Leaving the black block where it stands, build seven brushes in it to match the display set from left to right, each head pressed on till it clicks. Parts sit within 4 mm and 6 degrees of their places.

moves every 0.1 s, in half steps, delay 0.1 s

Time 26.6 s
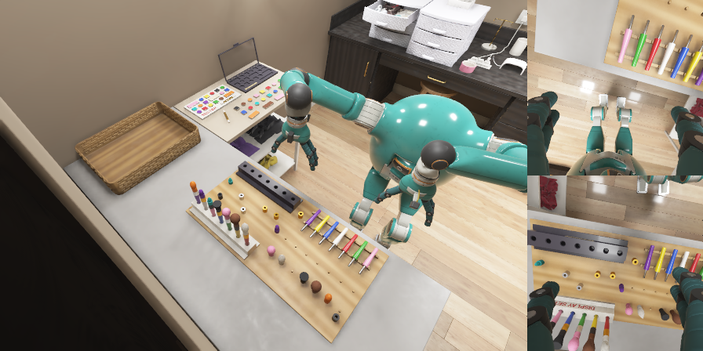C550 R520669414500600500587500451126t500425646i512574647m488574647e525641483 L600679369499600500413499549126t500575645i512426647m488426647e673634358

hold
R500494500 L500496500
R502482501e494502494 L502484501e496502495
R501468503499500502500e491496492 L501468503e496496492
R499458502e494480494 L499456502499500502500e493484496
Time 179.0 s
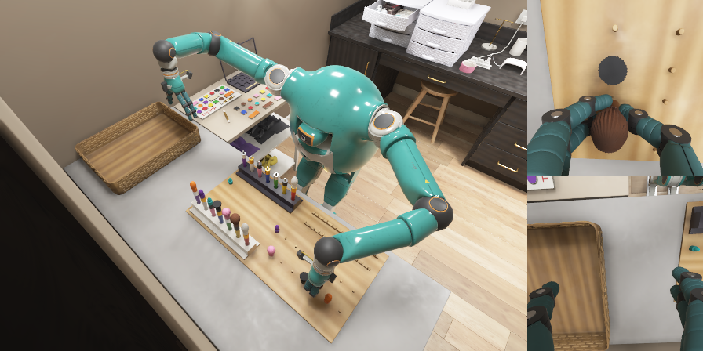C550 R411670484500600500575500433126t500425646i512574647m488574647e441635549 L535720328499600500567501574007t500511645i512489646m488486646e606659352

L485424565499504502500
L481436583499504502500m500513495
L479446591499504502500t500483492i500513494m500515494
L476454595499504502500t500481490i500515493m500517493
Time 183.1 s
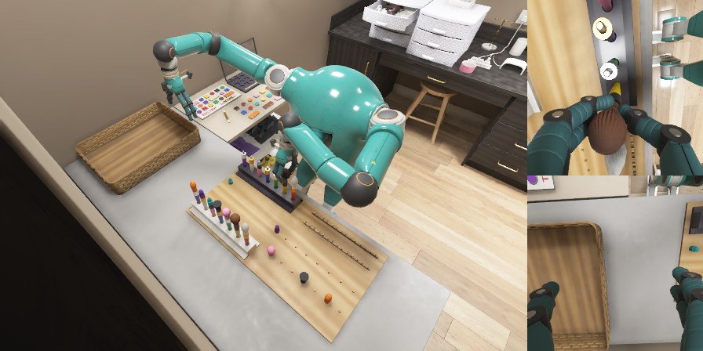C550 R411671484500600500575500433126t500425646i512574647m488574647e441635549 L514700420497600491578508562005t500511644i512491645m488486646e558647363

hold
hold
L501506498502500504500t500490495i500507497m500510496
L503500500504500508500t500500499i500500501m500501500
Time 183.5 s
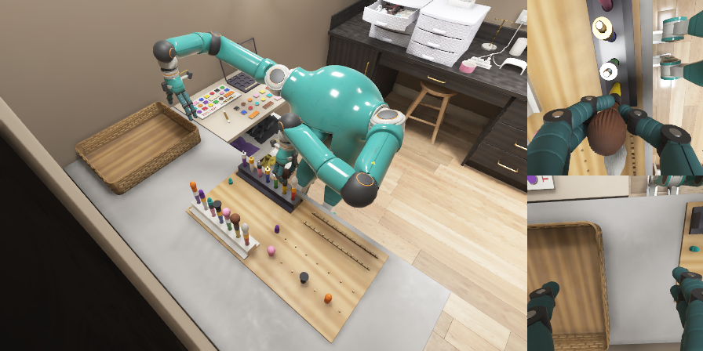C550 R411671484500600500575500433126t500425646i512574647m488574647e441635549 L514700419497600491578508562005t500510644i512491645m488486646e558647363

L503500500t500501500i500498500m500499500
L500500500t500502500i500497500m500498500
Lt500502500i500497500m500497500
L500506500t500509500i500490500m500493500
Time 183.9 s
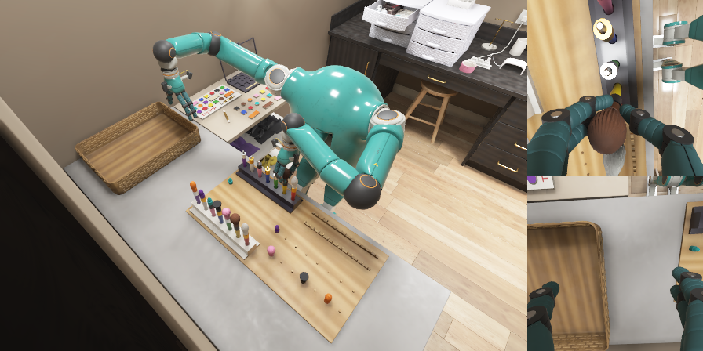C550 R411671484500600500575500433126t500425646i512574647m488574647e441635549 L514700419493599492578510562010t500513644i512489646m488483646e559648362

L500520497504490498500t500518500i500479500m500483500
L497534497509482495500t500515501i500483501m500487501
L489542501511478493500i500490501m500494501
L482542509511480493500m500499500
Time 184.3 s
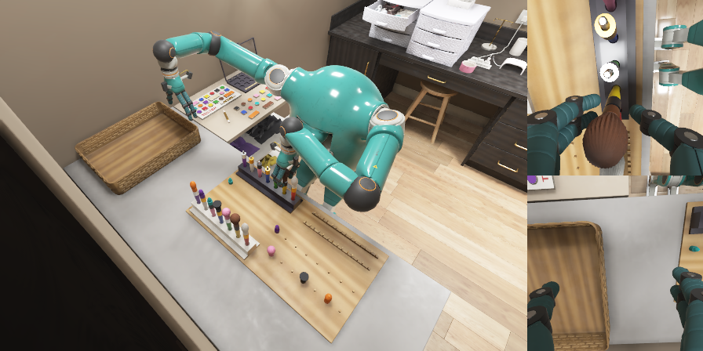C550 R411670484500600500575500433126t500425646i512574647m488574647e441635549 L514703419495600494575508566035t500526645i512475646m488472646e560651361

L488534508505488497500
L497524503t500501500
L500518500
L501518498
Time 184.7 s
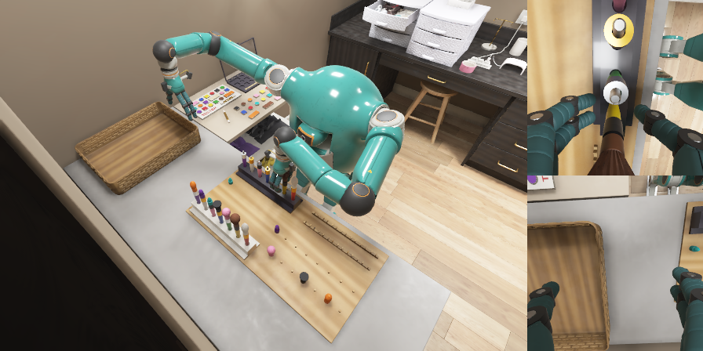C550 R411670484500600500575500433126t500425646i512574647m488574647e441635549 L512711421499600500567501574044t500531645i512470647m488469647e558656362

L501522498501500498500
L501526498
L501524498
L501528498
